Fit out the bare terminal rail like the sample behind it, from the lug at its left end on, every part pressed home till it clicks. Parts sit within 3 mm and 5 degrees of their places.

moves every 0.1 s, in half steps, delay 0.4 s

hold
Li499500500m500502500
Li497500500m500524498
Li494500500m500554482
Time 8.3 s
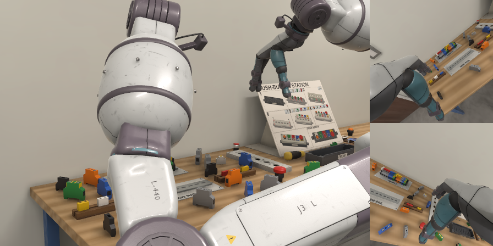C512 R561542552500600500453500588119t521486652i530630654m506630655e680511569 L475554467500600500547500412119t521513652i530370654m506370654e494574359

Li493500499m502566454
Lm503547449
Lm502520464
hold
Lm500502492
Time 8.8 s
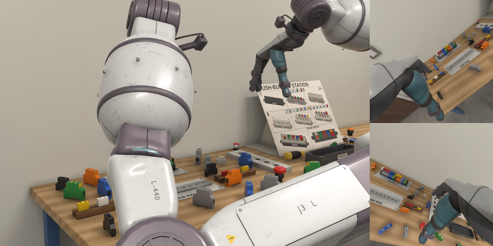C512 R561542552500600500453500588119t521486652i530630654m506630655e680511569 L475554467500600500547500412095t521514652i524372653m506425634e494574359

Lm500501494
Ri499500500m500498500
Ri497500500m500476498
Ri494500500m501446482
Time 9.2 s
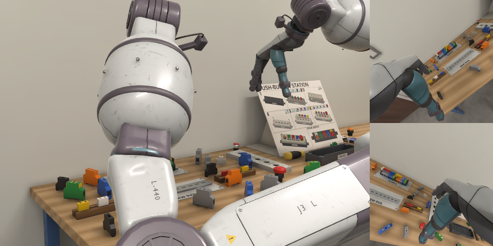C512 R561542552500600500453500588119t521486652i530630654m506630655e680511569 L475554467500600500547500412083t521514652i522374654m508445597e494574359

Ri493500499m502434454
Rm502452449
Rm502480464
Rm501495485
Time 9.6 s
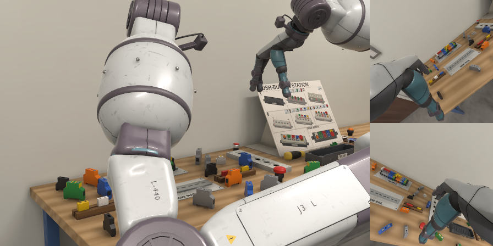C512 R561542552500600500453500588109t521486652i527630653m506602651e680511569 L475554467500600500547500412083t521514652i522374654m508446593e494574359

Rm500498492
Ri499499500m500500494 Li499501500
R502514499500496500500t500503501i499496500m500500496 L491506508500496500500t500497501i500504500
R504538495500488500500t500507501i500493500 L478514525500492500500t500493501i500507500
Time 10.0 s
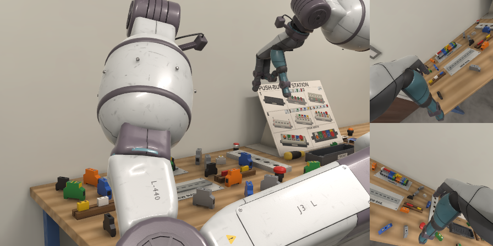C512 R561542552500600500453500588083t521486652i522626654m508555599e680511569 L475554467500600500547500412083t521514652i522374654m508446593e494574359

R506570491501478502500t500510501i500493499 L459526547500486500500t500490501i500507499
R508600490501470502500t500511501i500493499e536562517 L444536567501480502500t500489501i500507499
R509602492501470502500t500510500i500493499e539562515 L440538568501478502500t500490500i500507499
R509584492499476503500t500510500i500492500e534554511 L449532557501482502500t500490500i500508500
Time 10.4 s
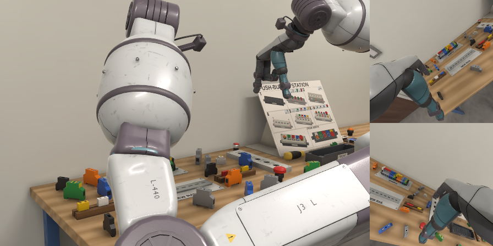C512 R562546551501600500450500586077t522489653i521619656m508554593e681514570 L473555469500600500550500413077t522511653i522381656m508446593e493572358

R508568490499478503500t500511500i500490500 L458526545504484502500t500489500i500510500
R507566488501480502500t500511500i500495500 L459526540504486502500t500489500i500511500
R504562492501482502500t500510500i500495500 L462524540504486502500t500489500i500505500e505366504
R505556494501484502500t500501500i500496500 L464522539503486501500t500490500i500504500e503390522
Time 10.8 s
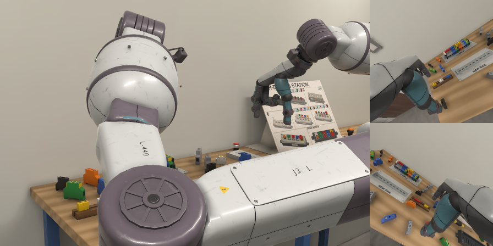C512 R563565550499600501433499574058t522503653i522609655m508554593e688526573 L461563483500600499561499421058t522497653i522391655m508446593e490553357

R507554495498484501500t501513499i502482499m500500497 L465524541503488501500t500499500i500504500e499418534
R504554495498484501500t499500500i500499500m500500499 L464522539503488501500t501488499i502518498m500500497e499426542
R503550493501484502500t500504500i500498500 L462526543501486502500t499500500i500501500m500499500e499428552
R504544495501486502500t500497500i499508500m500500502 L453530552501482502500t500496500i500501500
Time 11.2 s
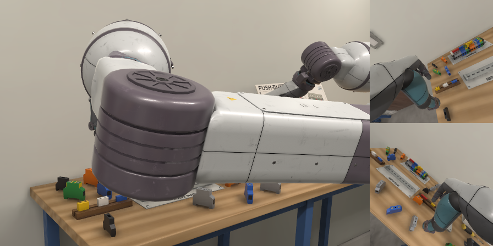C512 R565578547498600502423497564043t522514653i521601655m508554593e693535574 L453568491499600500569500428040t522484653i522400655m508446593e491525358

R505538497500488500500t500499500m500500501 L445534562502480503500t499503500i498492501m500500501
R503528498498492501500 L439540571502478503500i499497500
L433544575501476502500
L429546580503474501500i500499500
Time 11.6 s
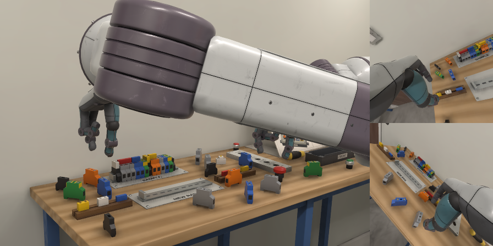C512 R565589546497600502417497555037t522518653i522596655m508554592e697542574 L444573500499600500576501436033t521479653i522407654m508445593e491508371

R500500500500500500500 L427548581504474502500
L427548581502474503500
L427546581502474503500
L438540569502478503500
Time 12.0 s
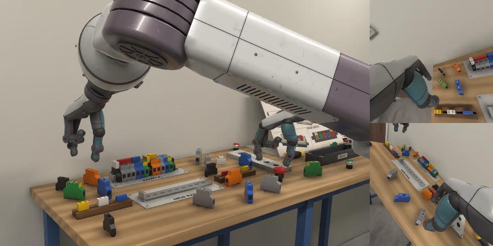C512 R566592546497600502415497552040t522517653i522600654m508554593e698545574 L430582516499600500586501450035t521480653i521404655m508446592e489498396

L456530549501484504500
L475516527501490504500
L491504511502496503500
hold
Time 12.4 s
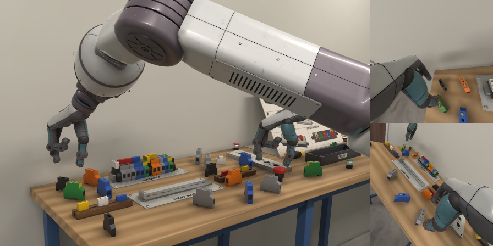C512 R566593546497600502415497552040t522517653i522600654m508554593e698545574 L416592533498600501594502466035t521480653i522403655m508446592e490501424

hold
R500504500t500501500 L500504500t500499500
R498518501t500504500i500496500e500502500 L498518501t500496500i500504500
R497534499t500505500i500495500 L496534501t500495500i500505500
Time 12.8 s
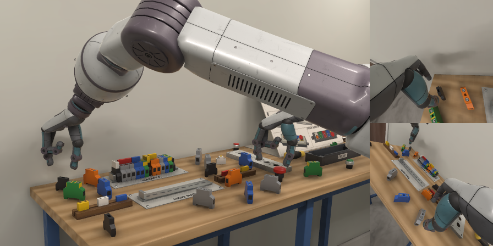C512 R566592546497600502415497552040t522517653i522600654m508554593e698545574 L412594536497600501595503470035t521480653i522403655m508446592e490502430

R496542498500498500500t500505500i500495500 L494544502500502500500t500495500i500505500
R496546498t500504500i500495500 L495546503t500496500i500505500
R499538498t500504500i500496500 L498540504t500496500i500505500
R499530498t500504500i500496500 L501530502i500506500
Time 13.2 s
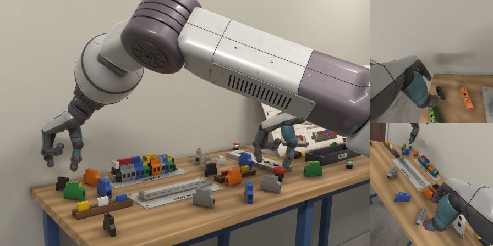C512 R566596546497600502415497552035t522520653i522597654m508554593e698546574 L412597536497600501595504470031t521478653i522406655m508446592e490504431

R499520498t500504500i500496500 L501520502t500496500i501506500
R499512498t500504500i500496500e497500499 L501510502t500496500i501506500
Rt500504500i501496500 L500506500t500496500i501506500
Rt500505500i501496500 Lt500499500i500505500
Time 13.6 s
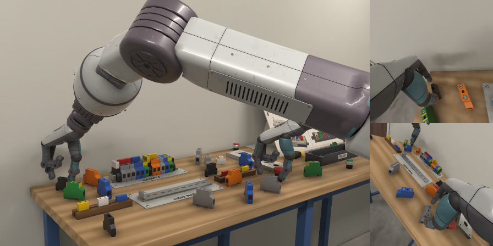C512 R565604545497600502414497551028t521525653i522592654m508554593e698551574 L411606537497600501595503469024t521473653i522412655m508446592e489508433

Rt500505500i500496500 Lt500502500i500505500
Rt500505500i500496500 Lt500496499i500504499
R500502500t500502499i500498499 Lt501493499i501505499m500500498
Rt500509498i501492498m500500497 Lt501491499i501505499m500500497
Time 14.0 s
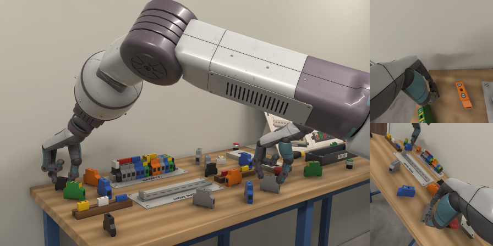C512 R565606545497600502414497551021t521529654i523587655m508554593e698551574 L412607537497600501595504469017t521470653i523418655m508446592e489508434

Rt501515496i502485497m500499496 Lm500500496
R500500500t501517496i502483497 Li501506498
Ri502483496m500500496 L500488500t500494499m500500498
Rt501517496m500500496 L500466500
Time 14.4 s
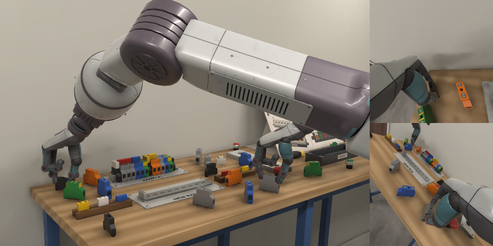C512 R565606545497600502414497551018t521531653i523586654m508554592e698551574 L412607537497600501595504469016t521469653i523420655m508446591e489508434

Rm500500496 L503434501
Rm500500496 L510402500500502500500t501492498i501507498m500500499
L538402496500510500500t501491498i501509498m500500498
Rm500500496 L577430489500520500500
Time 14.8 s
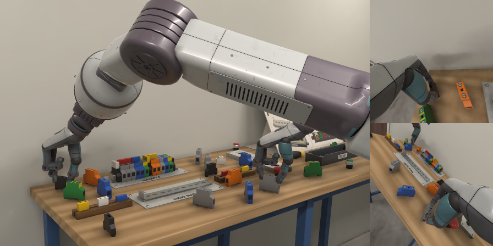C512 R565606545497600502414497551017t521532653i523585654m508554587e698551574 L411604537497600501595504469015t521468653i524420655m508446588e489507433

L605464484500526500500t501490498i501510498m500500497
Rm500501497 L619486482499530498500t501488497i501511497
L623500481499530498500t501487497i501513497m500500498
L626504482499530498500
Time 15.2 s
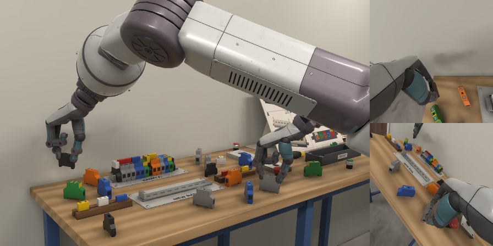C512 R565606545497600502414497551017t521532653i523585654m509554582e698551574 L420586536496600502592504462015t521468653i523420655m508446586e491498423

L626502482499532498500t501486497i502514496m500499498
L626502482498532497500t502485497i503515496m500499498
L623508481499530496500t502484496i503516495m500499497
L615518480499530496500t502483496i502517495
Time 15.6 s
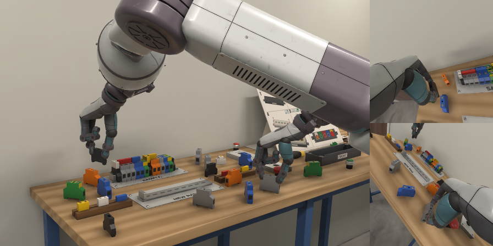C512 R565606545497600502414497551017t521532653i523585654m509555579e698551574 L446584532496600503582505443014t521468653i523420655m508446584e491494408

Rt502518496m500501499 L586538480499524498500t502482496i502518495m500500498
L542560483499514498500
L509570489
L493564493
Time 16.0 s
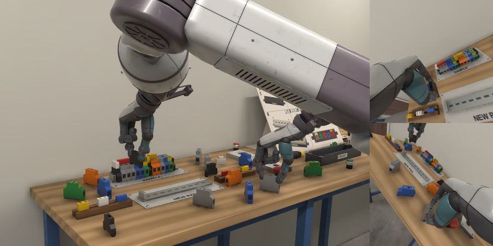C512 R565606545497600502414497551017t521532653i523585654m509555579e698551574 L472586528497600503567505426015t521468653i524421655m508444581e491494397

L492542496
L498518497
hold
hold
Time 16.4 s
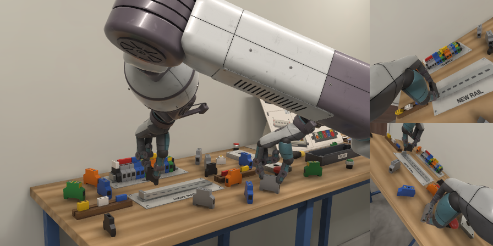C512 R565606545497600502414497551018t521532653i523585654m509556579e698551574 L476599526497600503563504422014t521467653i523421655m508444580e489500397

hold
L486506497500502500500
L477512494498504501500
L482518495
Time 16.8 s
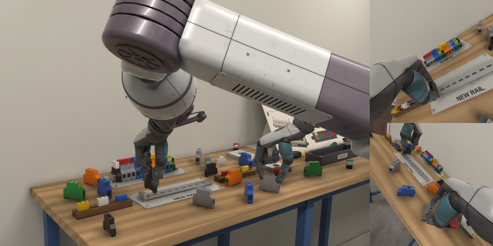C512 R565606545497600502414497551018t521532653i523585654m509556579e698551574 L476601525497600503563504422014t521467653i523421655m508444580e488501397

L492520498
L497526499501500502500
L500530500
L501540497
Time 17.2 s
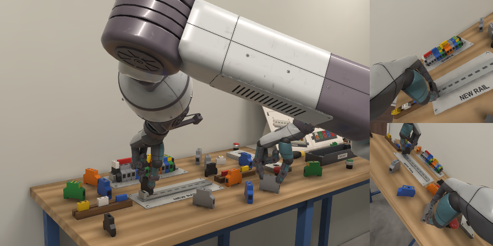C512 R565606545497600502414497551017t521532653i523585654m509556579e698551574 L473603524497600502561503421014t521467653i523421655m508444580e488502397

L499552498
L496554498t503490498i502515496
L495550496t504497500i502511497m500500501
L495536496t504499501i502511497m500501504
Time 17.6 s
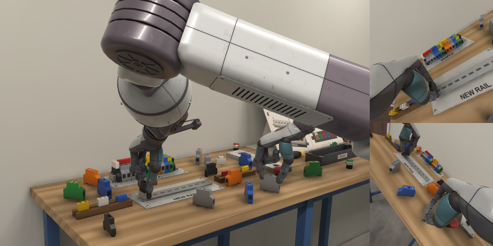C512 R566606545497600502414496551018t521532653i523585654m509556579e698551574 L473606525496600503561504421013t519465652i523418656m508444580e487503398

L495518496
L495506496501500502500m500501505
L496500498
L499500498
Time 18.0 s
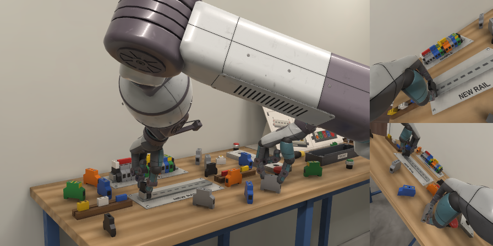C512 R566606545497600502414496551018t521532653i523585654m509556579e698552574 L473606525497600502561503421013t518463651i523415656m508445581e487502399

Lt501494499i500507499m500500501
hold
hold
L500492500
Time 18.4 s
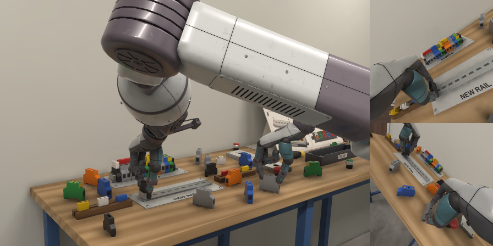C512 R565606545497600502414497551018t521532653i523585654m509556579e698551574 L473605524497600501561503421015t520467653i523419655m509446586e487502398

L502480499
L509476499
L514480500499498503500t500492499i501508498
L513488501t501491499i502509498m500499499
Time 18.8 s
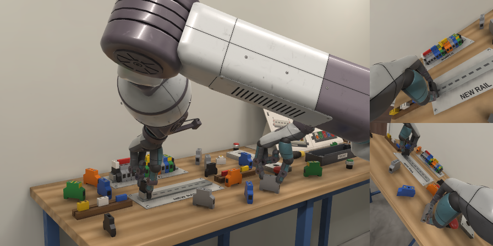C512 R565606545497600502414497551017t521532653i523585654m509556579e698551574 L473605524496600502561504421014t520467653i523419655m509446586e488502397

L506496501t501489498i502511498
Rt503517496
Lt501488497i501512497m500500498
L497502499t501487496i501513496
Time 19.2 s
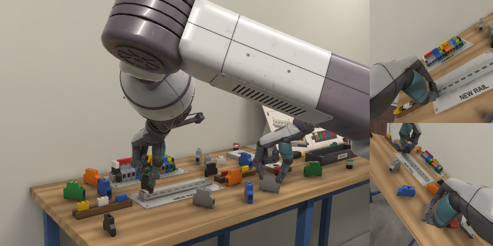C512 R565606545497600502414497551018t521532653i523585654m509556579e698551574 L475600524495600502562504422014t520467653i523419655m509446586e488500396

L494508499t501486496i502514496m500500498
L491518497t501485496i502515496m500500498
L489522495501500497500t502484496m500500498
L492520496t502483496i502516496m500500498
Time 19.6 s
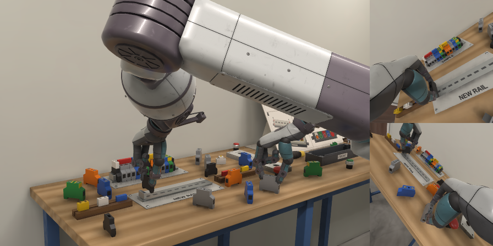C512 R565606545497600502414497551018t522532653i523585654m509556579e698551574 L474600524495600502562504422014t520467653i523419655m509445584e488500396

L496516498t502482495i503517495m500499498
L500514500
L500510500
hold
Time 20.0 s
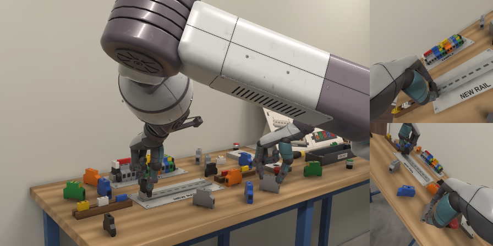C512 R565606545497600502414497551018t522532653i523585654m509556579e698551574 L473604524496600502562504422014t520466653i523420655m509445581e488502396

Li502518495m500500499
hold
Lt501487497i502513496
L497500499t500495499i501505499
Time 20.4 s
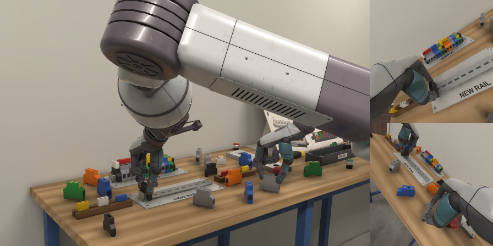C512 R565606545497600502414497551018t522532653i523585654m509556579e698551574 L473606524496600502562504422014t520466653i524420655m509444580e487503397

L497498499t500501500i501500500m500500501
L498500501i500499500
L500502500t499500500
L500504500t499500500i500499500
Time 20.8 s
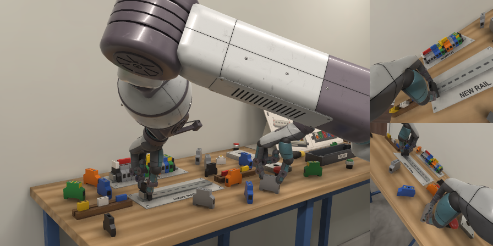C512 R565606545497600502414497551018t522532653i523585654m509556579e698551574 L473606523496600502562504422015t520467653i523419655m509444579e487503397

Lt499502500i499497500
Lt500506500i499491500m500501504
L500496500t501507500i499492499m500501507
L500474500t501506500i499496499m500500507
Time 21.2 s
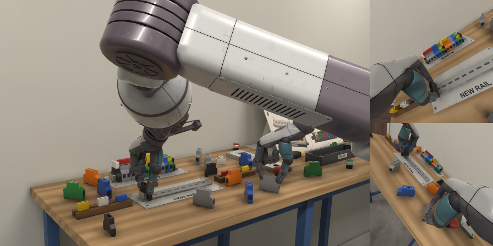C512 R565606545497600502414497551018t522532653i523585654m509556579e698551574 L473606523496600502562504422017t520469653i523418655m509444580e487503397

L502454499t501501500i500500499m500500507
Rt501517496 L509462492t501498500i500501500m500500506
L516484482t500497500m500500503
L521498474m500500502
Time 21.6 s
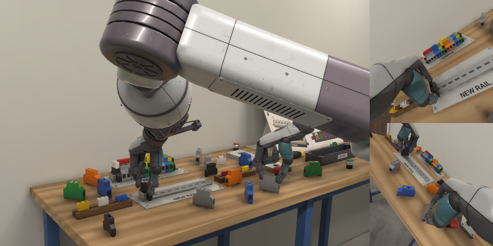C512 R565606545497600502414497551018t522532653i523585654m509556579e698551574 L472604523496600502562504422027t521475653i522410655m509445587e488502396

L521506471i500501500
L515510480
L507514493
L501522502
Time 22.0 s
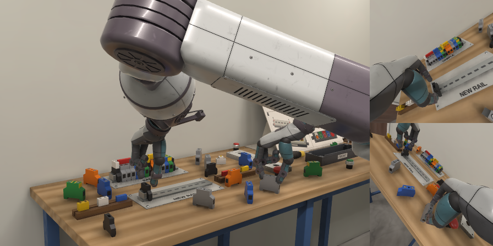C512 R565606545497600502414497551018t522532653i523585654m509556579e698551574 L476599520496600502562504422025t521473653i522411655m509445592e488502391

L499530503
L501538497
L499546496
L498550497i500499501
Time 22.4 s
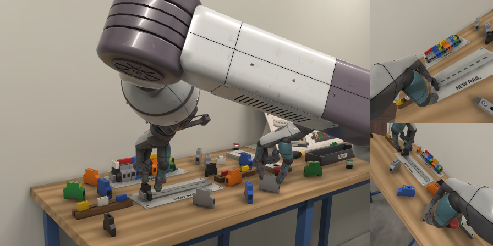C512 R565606545497600502414497551018t522532653i523585654m509556579e698551574 L478601518496600503562505422024t521473653i522411654m509445592e488504388

L499550498494500495500
L501550497i499497502
L501552497
L501550497i499496502
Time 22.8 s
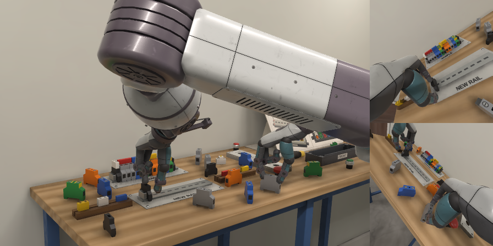C512 R566605544497600502414496551018t522532653i523585654m509556579e698551574 L477602518493600505562508422023t521473653i523414653m509445592e487506388

L501546497i499495502
L501532497i499494503
L501514497i499494503e506478515
L499498498i499494502
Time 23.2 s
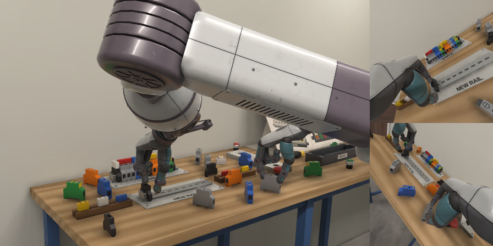C512 R566606544497600502414496551018t522532653i523585654m509556579e698552574 L477602518492599506562510422023t521473653i523414654m509445592e487507388

L498484501i499494501
L498484501
L500490500i500499499
Li500503498
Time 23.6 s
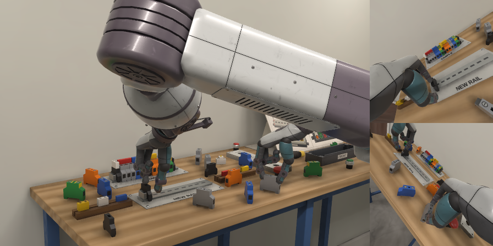C512 R565606545497600502414497551018t522532653i523585654m509556579e698552574 L478601517495600504562506422024t521473653i522412656m509445592e488504388

hold
Rt500517496
Li500501500
R500486500 L500488500
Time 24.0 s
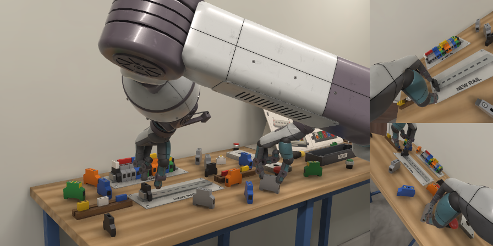C512 R565606545497600502414497551018t522532653i523585654m509556579e698551574 L478599517496600502562504422025t521473653i522409655m509445592e489502388

R500462500 L500466500
R488434496500502500500 L494442487500496500500
R468410493502504499500e455444502 L479422466500488500500
R435418486502510499500e417442499 L461422442499480498500
